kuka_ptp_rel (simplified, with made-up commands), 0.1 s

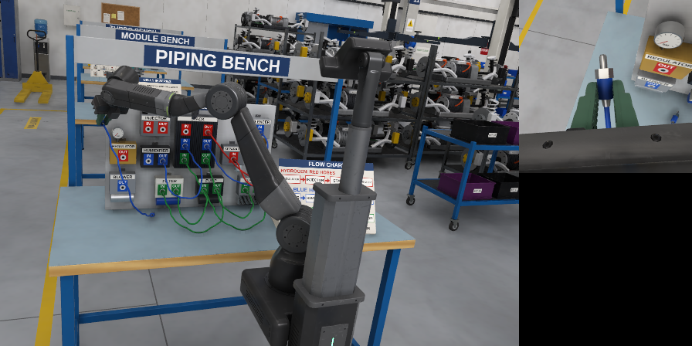R joints -56 43 43 -26 59 42, 594 541 402, 63 27 -73, 36 -93 -3, 15. Torso joints 489. Base. Camera -1044 588 753, 89 -35 -30, -34 -94 11

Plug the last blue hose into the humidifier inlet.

PTP_REL {A1 1.26, A2 -0.37, A3 2.71, A4 0.19, A5 -0.62, A6 1.48}
GRIP(0.4)
